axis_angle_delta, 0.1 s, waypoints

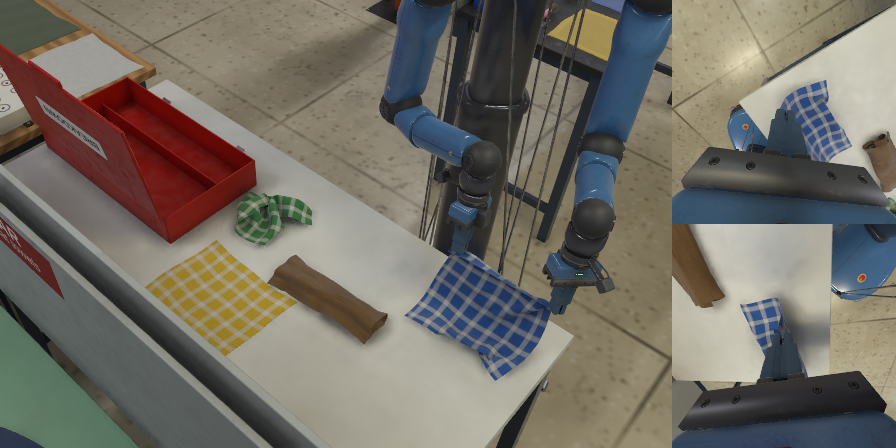R 326 -124 153, 17 -8 -98, -74 65 -18, 3. L 487 58 155, 17 -9 -98, 14 -98 11, 2. Base. Camera 1374 -416 1305, -69 1 -72, -1 100 3

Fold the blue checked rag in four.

right position: 1.9 -1.6 3.4; rotation: -0.67 -0.74 -0.04 1.7; gripper: 0.6
left position: 2.0 -1.5 3.7; rotation: -0.60 -0.80 -0.03 1.7; gripper: 0.0
base: -0.1 0.0 0.0
